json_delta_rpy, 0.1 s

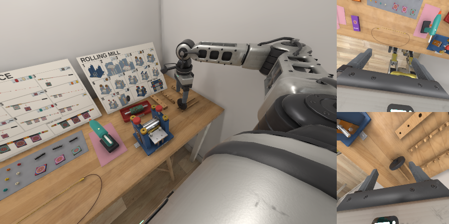R 410 -396 117, 0 0 -100, 90 -43 0, 85. L 342 207 352, 0 0 -100, 0 -100 0, 110. Base. Head -40 46. Camera 102 -52 466, 53 -45 -72, -64 -77 0

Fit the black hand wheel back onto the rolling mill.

{"right": {"position": {"x": 1.6, "y": -6.8, "z": -7.2}, "rotation": {"roll": -0.1, "pitch": 0.1, "yaw": 8.8}}}
